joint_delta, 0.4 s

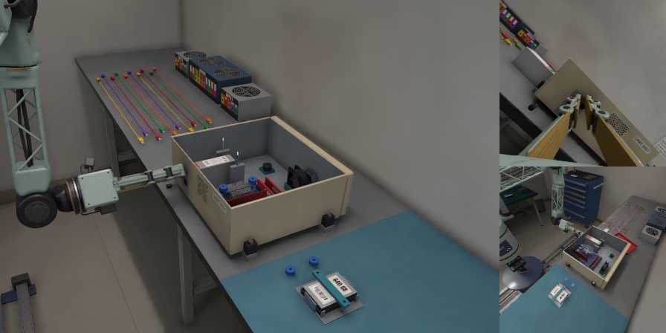R joints -65 69 124 -113 96 -27, 606 506 900, 100 -2 1, -2 -78 62, 13. Torso joints 149. Base. Camera 283 -414 1512, 44 73 -52, 87 -49 5

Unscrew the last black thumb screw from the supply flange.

R499504498495499130495 B500500500
